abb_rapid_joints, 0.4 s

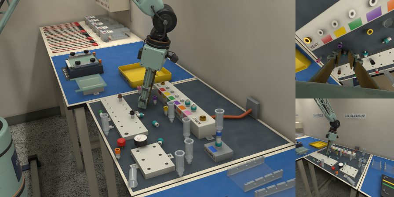R joints 11 35 107 7 53 -162, 668 -93 29, -23 15 -96, -56 -83 1, 32. Torso joints 21. Base. Camera 307 -1204 600, 29 85 -44, 93 -35 -7
MoveAbsJ [11.4,34.8,107.3,7.4,53.3,-162.5], vmax, fine, tool0;
g_MoveTo 32.5;
Set_torso [21.4];
Set_base [0.0,0.0,0.0];

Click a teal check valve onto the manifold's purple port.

MoveAbsJ [11.4,34.9,107.2,7.4,53.3,-162.5], vmax, fine, tool0;
g_MoveTo 0.0;
Set_base [0.0,-0.1,0.0];
